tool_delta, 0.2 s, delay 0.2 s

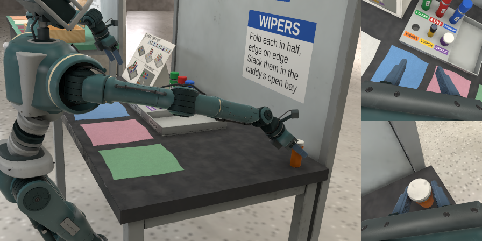R 450 583 1334, 77 62 16, 19 1 -98, 43. L -260 394 1782, 40 86 31, 61 0 -80, 66. Base. Camera 1500, 2 35 94, 100 -5 0

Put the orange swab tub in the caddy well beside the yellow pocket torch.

R500500500500500500494 L500500500 B500500500
